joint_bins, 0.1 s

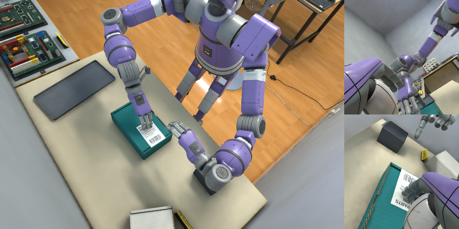R joints 93 33 -78 102 78 -60 -8, 474 8 93, -1 -5 -100, 29 95 -5, 96, tips 15 -12 123, 21 106 124, 3 104 126, -13 107 121. L joints 62 38 -14 71 127 -100 -75, 474 194 193, -10 -73 -67, 9 67 -74, 68, tips 15 -5 124, 21 -88 125, 4 -88 125, -13 -89 122. Torso joints 454. Base. Camera 798 361 960, -42 -27 -87, -68 73 10

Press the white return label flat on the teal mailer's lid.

128 125 128 126 127 128 129 255 128 128 128 128 128 128 129 129 127 128 128 128 128 128 128 128 128 128 128 181 128 128 128 128 128 128 128 128 128 128 128 128 128 128 128 128
